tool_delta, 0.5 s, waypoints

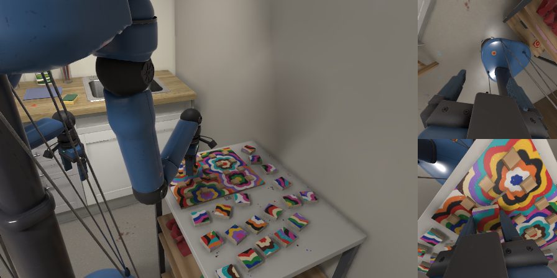R -43 655 908, 1 100 0, 14 0 99, 53. L -491 665 868, 0 100 0, 83 0 -56, 94. Base. Camera 1571, 2 49 87, 100 -5 0

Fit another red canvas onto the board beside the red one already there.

R566510516500501434490 L500500500 B500500500
